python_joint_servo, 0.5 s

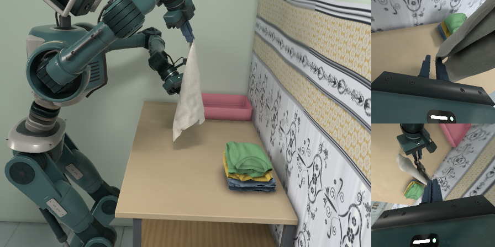R joints 132 30 -92 98 -69 79 -70, 450 -38 427, 43 29 -86, 51 70 49, 2. L joints 92 35 -97 123 42 -60 -110, 481 10 178, 65 -41 -64, -54 -84 -1, 15. Torso joints 339. Base. Camera 341 -1385 646, 8 93 -37, 100 -6 6
right.servo_j([2.312, 0.527, -1.602, 1.704, -1.208, 1.373, -1.222])
right.gripper.move(0.002)
left.servo_j([1.613, 0.619, -1.695, 2.149, 0.732, -1.047, -1.918])
left.gripper.move(0.015)
torso.move(0.339)
base.move(0.000, 0.000, 0.000)

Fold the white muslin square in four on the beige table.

right.servo_j([2.312, 0.527, -1.602, 1.704, -1.208, 1.373, -1.221])
right.gripper.move(0.000)
left.servo_j([1.614, 0.601, -1.691, 2.143, 0.734, -1.057, -1.911])
left.gripper.move(0.000)
